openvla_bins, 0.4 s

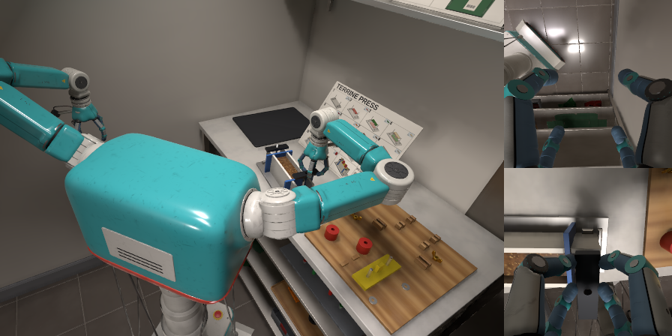R 215 13 1096, -6 78 62, -39 56 -73, 36, tips 0 -25 122, 24 0 122, 0 24 122, -25 0 122. L -599 -123 1129, -7 78 62, -95 -24 19, 89, tips 0 51 123, 51 0 123, 0 -51 123, -51 0 123. Base. Camera 831, 6 -78 -62

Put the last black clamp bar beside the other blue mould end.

127 133 132 128 129 129 43 128 128 128 128 128 128 128 128 128 128 128 128 128 128 128 128 128 128 181 128 128 128 128 128 128 128 128 128 128 128 128 128 128 128
